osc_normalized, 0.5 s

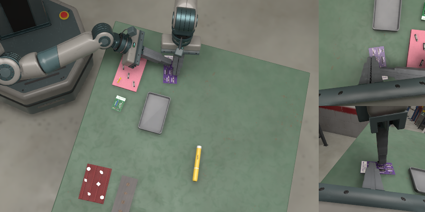R 546 453 820, 44 77 -47, 87 -50 0, 0. L 592 469 826, 24 -10 -97, -40 -92 0, 1. Camera 1167 61 2394, -28 18 -94, 37 93 7

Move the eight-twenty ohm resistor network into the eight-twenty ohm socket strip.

[0.001, -0.001, 0.000, 0.000, 0.000, 0.000, 1.00, 0.003, 0.003, -0.059, 0.000, 0.000, 0.000, 1.00]
